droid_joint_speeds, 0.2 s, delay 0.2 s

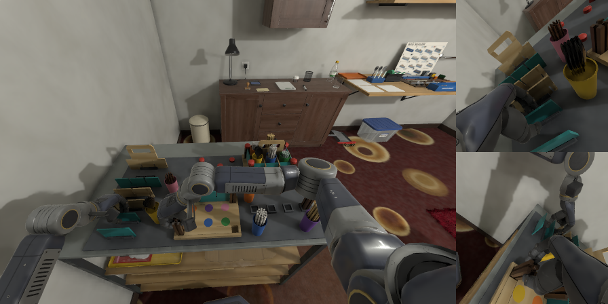R joints 12 71 -89 92 73 -56 -5, 388 120 101, 0 -3 -100, 10 99 -2, 19, tips 15 28 124, 24 62 125, 6 62 126, -10 43 56, -22 41 51. L joints 86 42 -81 105 43 -70 2, 467 331 66, 0 0 -100, -99 11 0, 23, tips 15 -28 124, 24 -65 125, 6 -66 125, -10 -40 66, -22 -40 59. Torso joints 598. Base. Camera 116 -12 646, 73 -12 -67, -16 -99 0

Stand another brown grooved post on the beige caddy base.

[-0.01, -0.05, -0.03, -0.05, -0.03, 0.04, -0.03, 0.96, 0.000, 0.000, 0.000, 0.000, 0.000, 0.000, 0.000, 0.000, 0.000, 0.000, 0.000, 0.000, 0.000, 0.000, 0.000, 0.00, 0.00, 0.00, 0.00, 0.00, 0.00, 0.00, 0.77, 0.000, 0.000, 0.000, 0.000, 0.000, 0.000, 0.000, 0.000, 0.000, 0.000, 0.000, 0.000, 0.000, 0.000, 0.000, 0.000, 0.000, 0.000, 0.00]
